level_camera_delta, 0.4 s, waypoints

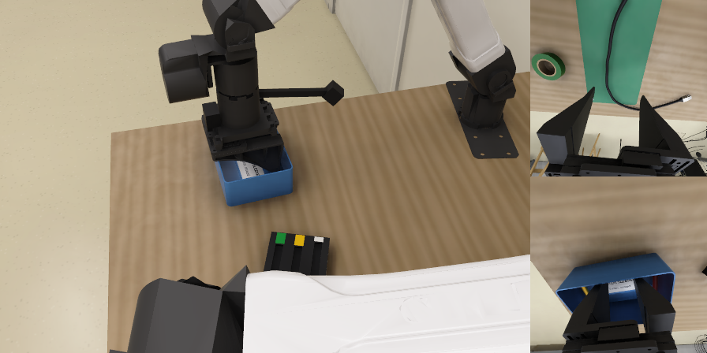R -12 580 610, -1 100 0, 25 0 -97, 40. L -6 491 120, -2 100 0, 6 0 -100, 75. Camera 599, -3 71 70, 100 4 0

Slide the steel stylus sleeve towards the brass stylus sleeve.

R482498498498500509499
